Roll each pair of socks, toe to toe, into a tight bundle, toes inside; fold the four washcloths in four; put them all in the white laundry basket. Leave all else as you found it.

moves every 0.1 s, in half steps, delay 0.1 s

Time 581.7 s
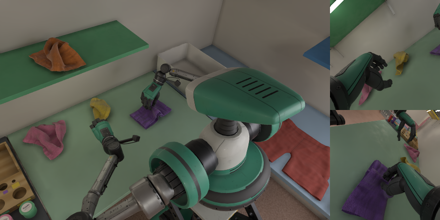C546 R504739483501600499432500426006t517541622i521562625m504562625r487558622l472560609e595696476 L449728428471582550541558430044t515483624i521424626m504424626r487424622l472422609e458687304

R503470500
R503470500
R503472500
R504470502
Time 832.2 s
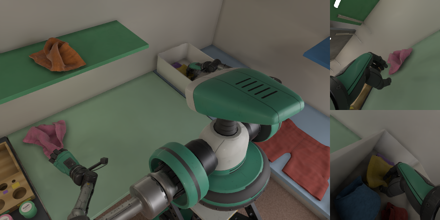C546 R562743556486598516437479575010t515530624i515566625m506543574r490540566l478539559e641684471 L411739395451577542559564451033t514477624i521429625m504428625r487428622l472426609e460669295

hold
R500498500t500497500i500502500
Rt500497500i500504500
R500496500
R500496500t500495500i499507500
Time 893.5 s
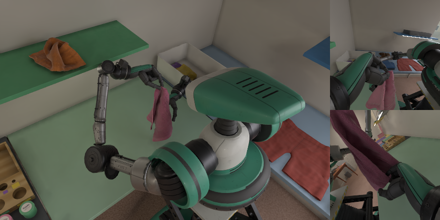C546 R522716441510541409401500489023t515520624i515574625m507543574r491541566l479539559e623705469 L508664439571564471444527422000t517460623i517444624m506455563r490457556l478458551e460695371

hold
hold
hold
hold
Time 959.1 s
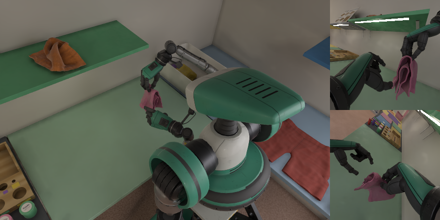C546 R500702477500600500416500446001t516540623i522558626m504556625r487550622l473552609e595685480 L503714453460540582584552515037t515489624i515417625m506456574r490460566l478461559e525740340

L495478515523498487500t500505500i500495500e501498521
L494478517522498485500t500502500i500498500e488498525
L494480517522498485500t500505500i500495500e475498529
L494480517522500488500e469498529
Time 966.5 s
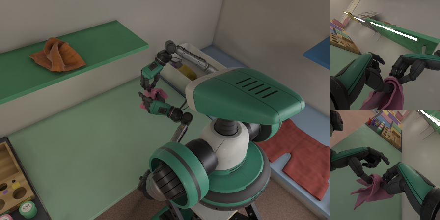C546 R500701477500600500416500446001t516540623i522558626m504556625r487550622l473552609e595685480 L497701466448505585581534548049t515497624i515410625m506456574r490460566l478461559e507733366

hold
hold
hold
hold
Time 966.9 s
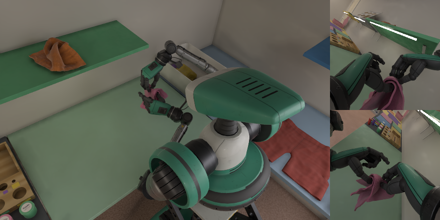C546 R500701477500600500416500446001t516540623i522558626m504556625r487550622l473552609e595685480 L497701466448505585581534548049t515497624i515410625m506456574r490460566l478461559e507733366

hold
Lt501499500
hold
hold
R500510500 L501510501i500501500
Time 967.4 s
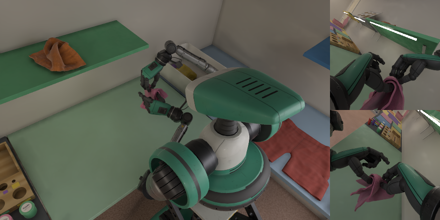C546 R500701477500600500416500446001t516540623i522558626m504556625r487550622l473552609e595685480 L497701466448505585581534548048t515497624i515410625m506456574r490460566l478461559e507733366

R499518501t501517493 L504520502500502500500t500495500i500506500
R500524503i499488496m501494498 L506526503t500498500i500503500
R500522503t501516494 L506526503t500495500i500505500
R499522501500500497500 L506524503t500495500i500504500
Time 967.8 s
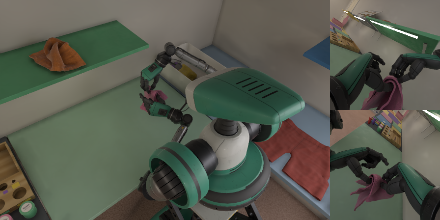C546 R500705477500600500416500446001t516540623i522558626m504556625r487550622l473552609e595687480 L498705467448505585581534547044t515494624i515414625m506456574r490460566l478461559e507733366

R499520501 L504524502i500505500
R499520501500500500500 L504522502t501496500i500504500
R499520501 L504522502t501496500i500505500
R500518500 L504520502500500497500t501496500i500504500
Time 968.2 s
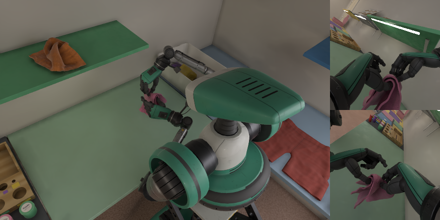C546 R500710478501600500416501446001t516540624i522557626m504556626r487550622l473552609e595688479 L499710467448505585581534547037t514490624i515419625m506456574r490460566l478461559e508734365

R500518500 L504520502t500496500i500505500e500500503
R500518503 L504520502499500496500t500496500i500504500e494498505
R498518504 L504518502t500496500i500505500e494498505
R499516501 L506518503t501496500i500504500e500498503
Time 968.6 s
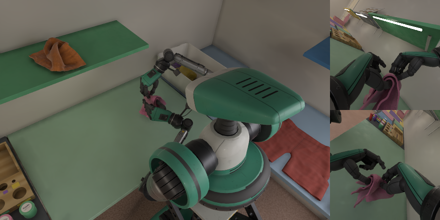C546 R500714478501600500416501446001t516540624i522557626m504556626r487550622l473552609e596690479 L500714468448506585582533547030t515485624i515424625m506456574r490460566l478461559e508734365

R500518500 L504520502499500499500t501496500i500505500e504500502
R500518500 L504520502499500496500t500496500e500498503
R499518501 L504520502t500496500i500505500e496496507
R497516503 L504518502t500496500e493496507
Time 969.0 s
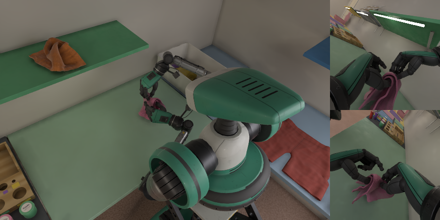C546 R499718478501600500416501446001t516540624i522557626m504556626r487550622l473552609e596692478 L501719468449508585583531547023t515481624i515429625m506456574r490460566l478461559e508734366

R499516501 L504518502t500496500i500505500e493496507
R500516500 L504518502t500496500
R500516500 L506516503t500496500i500505500
R499516501 L507518502t500496500i500504500e501498504
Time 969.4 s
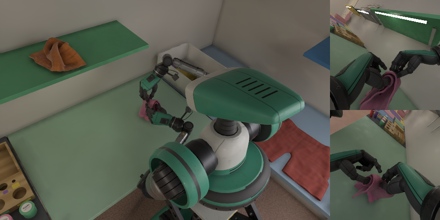C546 R499721479501600500416501446001t516540624i522557626m504556626r487550622l473552609e596693478 L501723469449508585583531547016t515476624i515434625m506456574r490460566l478461559e507733367

R499514501 L504518502t500495500i500505500e496496507
R499514501 L503516503t500495500i500504500e493496510
R499512501 L504514502t500495500i500504500e493496510
R500508500 L503510500t500496500e493494510
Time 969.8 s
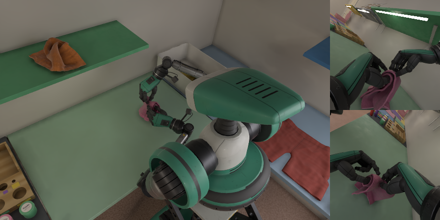C546 R499725479501600500416501446001t516540624i522557626m504556626r487550622l473552609e596694477 L502727469449508585583531547008t515471624i515440626m506456574r490460566l478461559e506732369

R500504500 L503506500t500495500e493494507
Lt501495499i501506499e496496504
Lt501490497i502512496m500500497r500499498l501499498
Lt502487496i503515495r500500497l501499497
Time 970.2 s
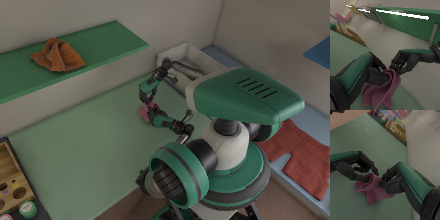C546 R499726479501600500416501446001t516540624i522557626m504556626r487550622l473552609e596695477 L503729469449508585583531547001t515465624i516443626m506456574r490460566l478461559e505731370

R501500499 Lt501490497i502511496m500500497r500500497
L500500500t501489497i502511496m500500497r500500497l501500498
R500500500 Lm500500497r500500497l501500498
Lt501488496i502512495m500500497r500500497l500500498
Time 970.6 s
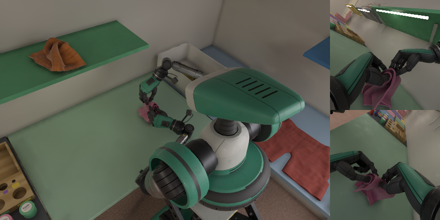C546 R499726479501600500416501446001t516540624i522557626m504556626r487550622l473552609e597695477 L503729469449509585583531547000t516464624i517446625m506456570r490460562l479460556e505731370

R500500500 Lt501485495i502515494m500500497r500500497l500500498
L503500500i502516494m500500497l500500498
R500502500 L503502500t501485494m500500497r500499497l500499498
Lt501484494i502516493m500500497l500499498e493496507
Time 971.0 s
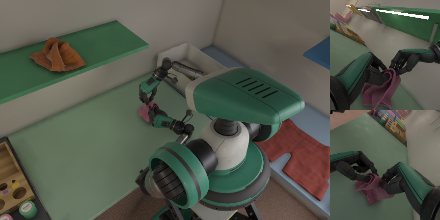C546 R499726479501600500416501446001t516540624i522557626m504556626r487550622l473552609e597695477 L503729469449509585583531547000t516464624i517446625m506456566r490460559l479460554e505731370

Lt501483494i502516493m500499498
Lm500499498r499499499l500499499
hold
Ll500499499
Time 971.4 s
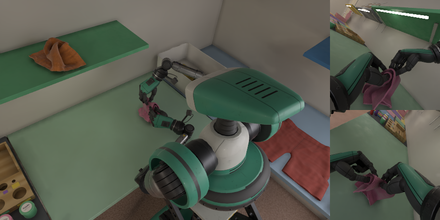C546 R499727479501600500416501446001t516540624i522557626m504556626r487550622l473552609e596695477 L503729470449509585583531547000t515464624i516447625m506455563r490459557l478459552e504731371

Lr500499499
hold
Rt500514495i499489496m500495498 Lr500499499
Rt500507497i499493497m500497498r500503500l500503500
R500500500t499497500i499500499m500503499r500507500l500507500
R500502500500502500500t499494500i499502499m500504499r500507500l500510500
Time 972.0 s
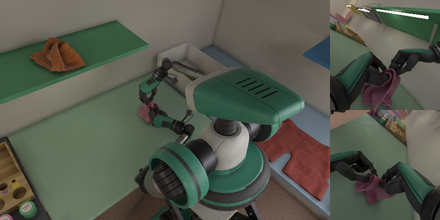C546 R499727479501600500416501446002t516540624i522558626m504556626r487551622l473553609e596695477 L503729470449509585583531547000t515464624i516447625m506455563r490457556l478458551e504731371

Rt499493501i500503500m500505500r500508500l500506500
Rt499492500i500505499m500505500r500507500l500507500
R500500500t500494500i500505500m500504500r500507500l500506500
Rt500496500i500505500m500504500r500506500l500506500
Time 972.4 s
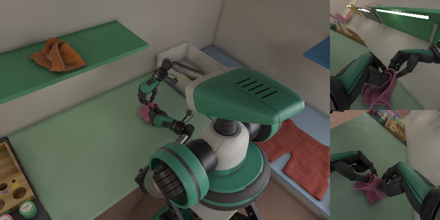C546 R499727479501600500415501447015t515531624i521561625m504562625r487561622l472563609e597695477 L503729470449509585583531547000t515464624i516447625m506455563r490457556l478458551e504731371

R499504501500500503500t500497500i500504500m500504500r500505500l500505500 Li503516493
R499508501t500497500i500504500m500504500r500504500l500504500
R499510501500500500500t500495500i500505500m500505500r500505500l500505500
R500508500
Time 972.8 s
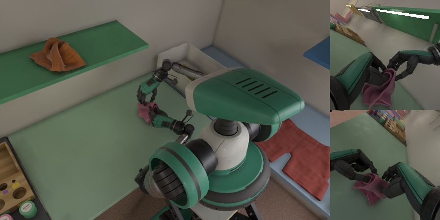C546 R498729480500600500415500447024t515527624i521567625m504567625r487567622l472569609e597696477 L503729470449509585583531547000t515464624i516447625m506455563r490457556l478458551e504731371

R500510500t500495500i500504500m500504500r500504500l500505500
R501510501i500503500m500503500r500503500
R500512503
R499514501
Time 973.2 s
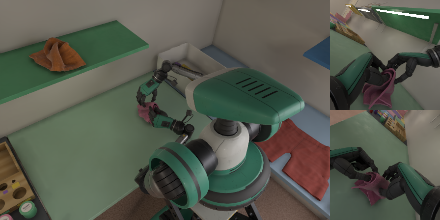C546 R498731480500600500415500447034t515522624i521572625m504572625r487572622l472575609e597696477 L503729469449509585583531547000t515464624i517447625m506455563r490457556l478458551e504731371

R499516499
R500518500
R501514501
hold
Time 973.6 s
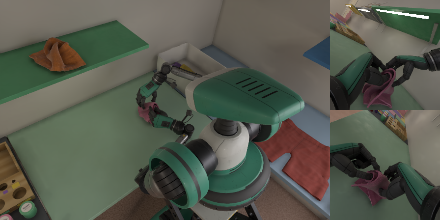C546 R498734480500600500415500447035t515522624i521572625m504572625r487573622l472575609e597698476 L503729469449509585583531547000t515464624i517447625m506455563r490457556l478458551e504731371

R500500500
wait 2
R499500501489498494500t500503500i500499500r500496500l500496500
R497500500479498487500t501509499i500496500m500498500r500494500l500494500
R496500498474496484500t502516497i500492499m500496499
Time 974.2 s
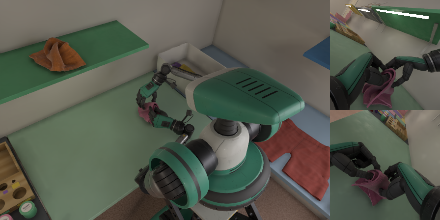C546 R498735480502600497415500447035t515522624i521572625m504572625r487572622l472574609e596698476 L503729469449509585583531547000t515464624i517447625m506455563r490457556l478458551e504731371

R496500498472496482500t502520495i499489498m500494499r500497500l500497500
R497500500474496484500t501516495i499490497m500493498r500497500l500497500
R497500500477496484500t501510497i500493498r500496500l500496500
R497500500485498490500t500503500i500496499m500497500r500496500l500496500
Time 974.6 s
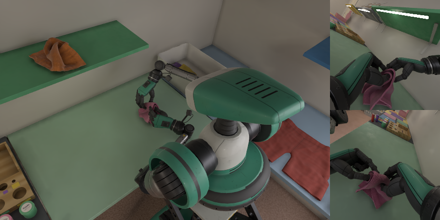C546 R498735479515596478417500444011t516539621i520564624m504567624r487566622l472568609e585696474 L503729470449509585583531547000t515464624i517447625m506455563r490457556l478458551e504731371

R499500499t500499501i500498500m500499501
Rt499497501i500499500r500498500l500498500
Rt500499500i500498500m500498500r500498500l500498500
Ri500497500r500498500
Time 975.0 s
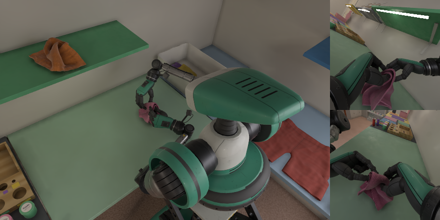C546 R498735479520594471417500444012t516537622i521564624m504565625r487562622l472564609e581695473 L503729470449509585583531547000t515464624i517447625m506455563r490457556l478458551e504731371

Rt500504500i500496500
Rt501511497i500493498m500497499r500499500l501499500
Rt501514495i500491497m500495499r500499500l501498500
Rt501514495i500491497m500494499r500498500
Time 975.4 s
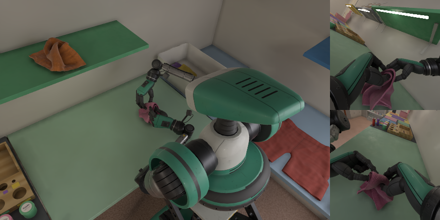C546 R498735479520594472417500444009t516538622i521562625m504563624r487560622l472562609e581695473 L503729470449509585583531547000t515464624i517447625m506455563r490457556l478458551e504731371

Rl500498500
Rt501513495i499491497r500498500
Rt501514495i499490497m500495498l500499500
Rl500499500
Rr500499500
Ri500489497l500499500
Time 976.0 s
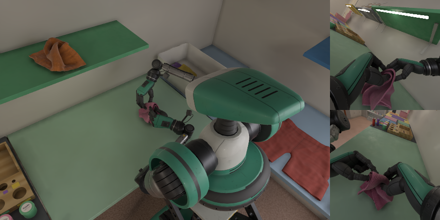C546 R498735479519594472417500444007t516539622i520562625m504561625r487558622l473559609e581695474 L503729470449509585583531547000t515464624i517447625m506455563r490457556l478458551e504731371

Rm501495498r500499500
Rt501515494l500499500
Rm501494498r500499500
Rm500494498
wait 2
L499498499t501485495i502514494m500500501r500500501l500500501
L497498497t500491497i501506497m500502503r500501504l500500503e506504495
L496498498t500499500i500496500m500500506r500502508l501502506e506504492
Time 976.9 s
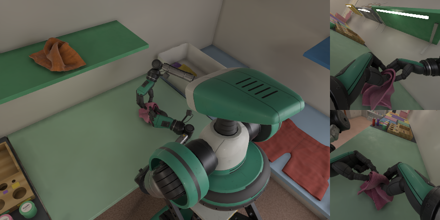C546 R498735479519594472417500444007t516539623i521561625m504561625r487556622l472558609e581695474 L503729469449509585583531547000t515464624i516447625m506455563r490458556l478458551e504731371

L497498497t499502500i499494500m500501506r500501505l501502507
L496498496t500507500i499491500
L496500496500498500500t500505500i499494500m500500502r500500502l500501503
R500496500 L496500496t500507500i499492500m500500502
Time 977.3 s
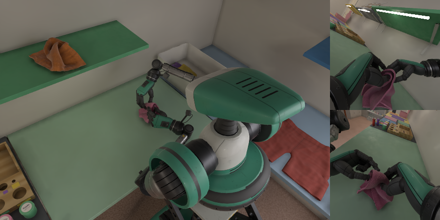C546 R498735479519594472417500444007t516539623i521561625m504561625r487556622l472558609e581695473 L502729469449509585583531547005t515468624i516439625m506456570r490459562l479460558e504731369

L499498493t500503500i499497500m500500502r500500502
R500492500 L502498487t500505500i500495500m500500502r500500502
R499490499 L503500483m500500502e503510483
R500488500 L506498480t500505500i500496500m500500502
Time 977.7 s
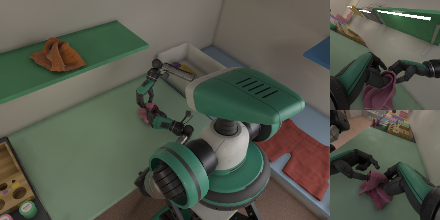C546 R498734479519594472417500444007t516539623i521561625m504561625r487556622l472558609e581695474 L502729467448509585582531547013t515473624i515433625m507456572r490459565l478461559e504732368

R501488499501500501500e507492507 L508496476i500497500
R501486499504500504500 L508494473494502500500
R503484500508500506500 L508494471487504501500i500498500
R501482499512500508500 L505492470486504502500e497508467
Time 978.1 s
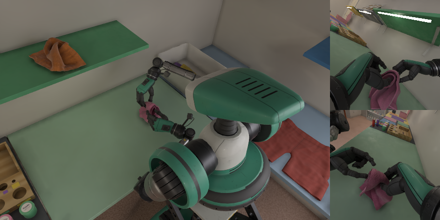C546 R498732479518595474417500444007t516539622i521561625m504561625r487556622l472558609e583694475 L504728462449511585583532545019t515477624i515430625m507456574r490459566l478461559e504734364

R504480499512500508500 L500490470484504504500e501512460
R506478500511500509500 L491488473481510506500e483508456
R508476500510500507500 L481488474478516509500e456500453
R507472499511500509500 L474488475477520511500
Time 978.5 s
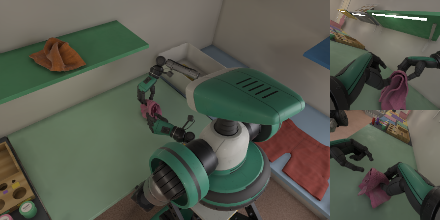C546 R499727480512598482417500444007t516539622i521561625m504561625r487556622l472558609e587693476 L503726456454521586584541536019t515477624i515429625m507456574r490459566l478461559e502736356

R507470499512500508500 L471486475477522511500
R508470500511500506500 L471486475478522512500
R510470502511500506500 L473484476478520512500
R510472502511500509500 L471484478477520511500
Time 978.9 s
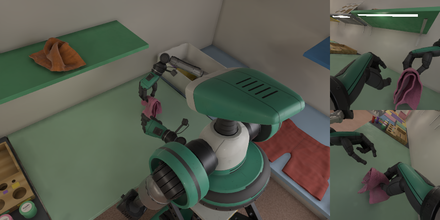C546 R500721480506599491417500444007t516539622i521561625m504561625r487556622l472558609e592692478 L498724450465533588584552514019t515477624i515429625m507456574r490459566l478461559e489733345

R510472502511500509500 L467480479477520511500
R510476502507502504500 L461476482477518511500
R510478502504502502500 L461472484477516511500e440456468
R510480505504502502500 L458468487478516509500
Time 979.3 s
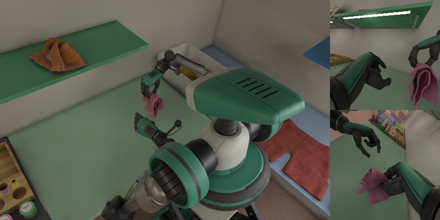C546 R502716481501600498417500444007t516539622i521561625m504561625r487556622l472558609e597691479 L491720446474546585581559493019t515477624i515429625m507456574r490459566l478461559e477726335

R511480506 L454464488478516509500
R511480503503502503500 L454464488478516509500
R511480503l500499500 L457464489477516508500
R513480505504502502500 L457464489477516508500
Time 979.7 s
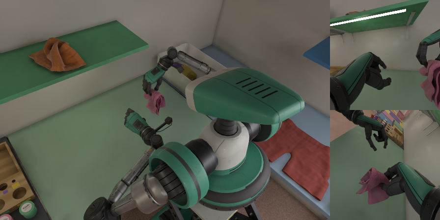C546 R504712482499600500416499446007t516539622i521561625m504561625r487556622l472558609e599689479 L481713443480559579575561473019t515477624i515429625m507456574r490459566l478461559e466715328

R511480506 L455464490478516509500
R510482505504502502500 L455464490478516509500
R511482503 L458466490480514508500
R507488502 L475478493488508505500
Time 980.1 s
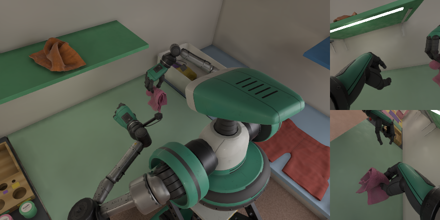C546 R506708483498600503415500447007t516539622i521561625m504561625r487556622l472557609e602688480 L472706440485570570567559455019t515477624i515429625m507456574r490459566l478461559e457701321

L492492497
R500500500 L500500500499500501500
Rr500499500 L500500500
hold
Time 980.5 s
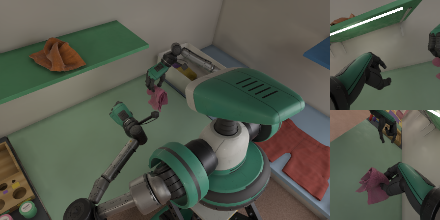C546 R507707483498600503415500447007t516539622i521561625m504561625r487556622l472557609e602687480 L470704440485572567564559451019t515477624i515429625m507456574r490459566l478461559e455696319

hold
hold
hold
hold
